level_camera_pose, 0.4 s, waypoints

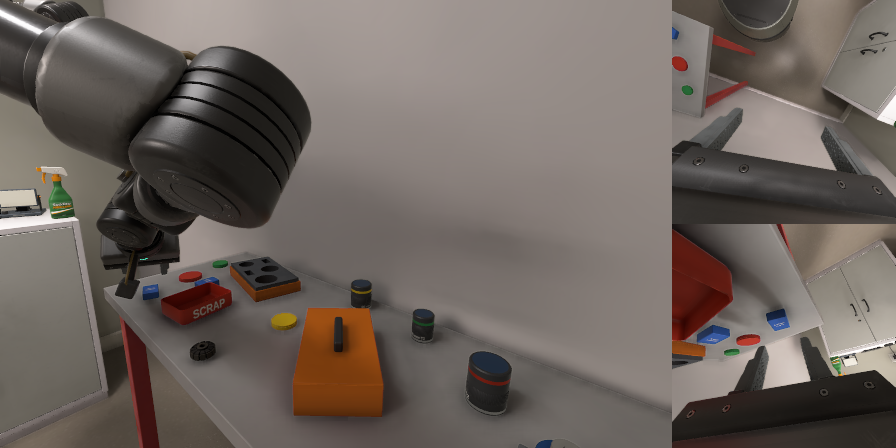R -365 227 587, -38 66 66, -88 -3 -47, 46. L -651 -27 902, 0 100 0, -82 0 57, 110. Base. Camera 289, 0 22 98, 100 -1 0
R409557397462566566412497453046 L337493476500600500418500557110 B500500500

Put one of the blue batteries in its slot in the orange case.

R409568397462563567413500450046
